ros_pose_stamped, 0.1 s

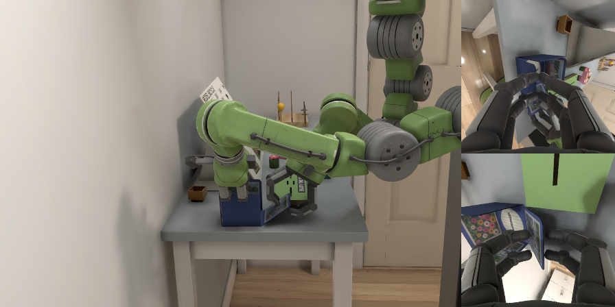R 462 -82 27, 52 -12 -85, -77 38 -52, 20, tips 19 -18 131, 18 18 131, -18 18 131, -18 -18 131. L 571 -76 94, -27 -61 -75, -33 -67 67, 0, tips 18 6 147, 18 -5 146, -18 -6 146, -18 6 147. Base. Camera 880 860 457, -29 -92 -27, -95 32 -5
right_pose: {position: {x: 0.4619, y: -0.0824, z: 0.0267}, orientation: {x: -0.523, y: 0.807, z: -0.197, w: 0.192}}
right_gripper: {position: 0.0202}
right_thumb: {thumb_x: 0.0187, thumb_y: -0.0183, thumb_z: 0.1310}
right_index: {index_x: 0.0184, index_y: 0.0179, index_z: 0.1308}
right_middle: {middle_x: -0.0184, middle_y: 0.0177, middle_z: 0.1308}
right_ring: {ring_x: -0.0184, ring_y: -0.0181, ring_z: 0.1309}
left_pose: {position: {x: 0.5708, y: -0.0760, z: 0.0936}, orientation: {x: 0.911, y: -0.207, z: -0.068, w: 0.350}}
left_gripper: {position: 0.0000}
left_thumb: {thumb_x: 0.0184, thumb_y: 0.0065, thumb_z: 0.1469}
left_index: {index_x: 0.0184, index_y: -0.0055, index_z: 0.1462}
left_middle: {middle_x: -0.0184, middle_y: -0.0058, middle_z: 0.1456}
left_ring: {ring_x: -0.0184, ring_y: 0.0061, ring_z: 0.1470}
base: {forward: 0.0000, left: 0.0000, turn_left: 0.000}

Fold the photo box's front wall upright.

right_pose: {position: {x: 0.4630, y: -0.0797, z: 0.0278}, orientation: {x: -0.520, y: 0.807, z: -0.199, w: 0.194}}
right_gripper: {position: 0.0197}
right_thumb: {thumb_x: 0.0193, thumb_y: -0.0183, thumb_z: 0.1310}
right_index: {index_x: 0.0184, index_y: 0.0175, index_z: 0.1300}
right_middle: {middle_x: -0.0184, middle_y: 0.0184, middle_z: 0.1303}
right_ring: {ring_x: -0.0184, ring_y: -0.0180, ring_z: 0.1305}
left_pose: {position: {x: 0.5704, y: -0.0748, z: 0.0869}, orientation: {x: 0.911, y: -0.206, z: -0.069, w: 0.349}}
left_thumb: {thumb_x: 0.0184, thumb_y: 0.0024, thumb_z: 0.1451}
left_index: {index_x: 0.0184, index_y: -0.0017, index_z: 0.1450}
left_middle: {middle_x: -0.0184, middle_y: -0.0030, middle_z: 0.1444}
left_ring: {ring_x: -0.0184, ring_y: 0.0012, ring_z: 0.1440}
base: {forward: 0.0002, left: -0.0001, turn_left: 0.000}
